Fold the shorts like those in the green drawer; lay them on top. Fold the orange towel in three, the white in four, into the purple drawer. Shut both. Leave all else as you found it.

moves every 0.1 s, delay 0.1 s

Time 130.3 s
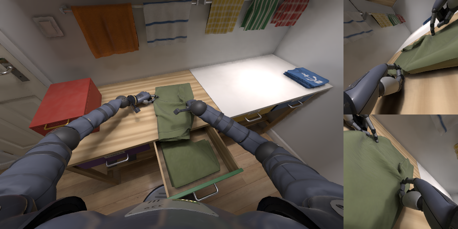C552 R530643366513599511490490599000t533578595i529609621m505540564r491538559l478537555e590607286 L463650394530590531437543436000t533422595i529390622m505460564r490463559l478463555e402595295 E500552

R502500513
R501500513
R501500514i500502499 Li499504501
R501501514e497494508
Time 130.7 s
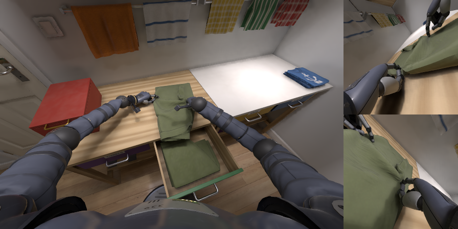C552 R531643371512599512490490599000t533578595i529609622m505540564r491538559l478537555e588606288 L463650394530590531437543436000t533422595i529390621m505460564r490463559l478463555e402595295 E500552

R501501514
R502500514
R501500514 Li500505502
R501500514
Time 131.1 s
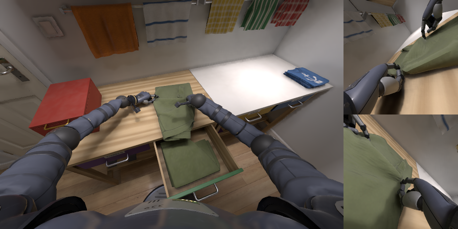C552 R532643377513599512490490599000t533578595i529610621m505540564r491538559l478537555e586603291 L463650394530590531437543436000t533422595i528390621m505460564r490463559l478463555e402594295 E500552

R501501514
R501500514
R500500514
R500501514 Li499505502
